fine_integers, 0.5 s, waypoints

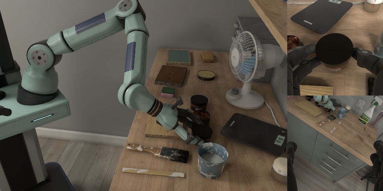R 474 -35 235, 42 78 -46, 90 -31 30, 152, tips 0 -92 177, 15 90 178, -15 90 178. L 659 553 41, 49 66 -56, 80 -59 0, 66, tips 0 44 176, 15 -46 178, -15 -41 178. Camera 1181 -50 670, -70 49 -52, 57 82 0
47357,-3478,23472,-18302,-15664,-13646,15230,0,-9176,17672,1517,9013,17823,-1517,9013,17823,65892,55255,4093,-21948,-11087,-11621,6567,0,4437,17636,1517,-4623,17813,-1517,-4136,17795

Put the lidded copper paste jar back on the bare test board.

47327,-3495,23459,-18301,-15658,-13644,15230,0,-9174,17672,1517,9011,17824,-1517,9011,17824,65898,55263,3574,-21957,-11091,-11611,6828,0,4633,17648,1517,-4778,17818,-1517,-4285,17799
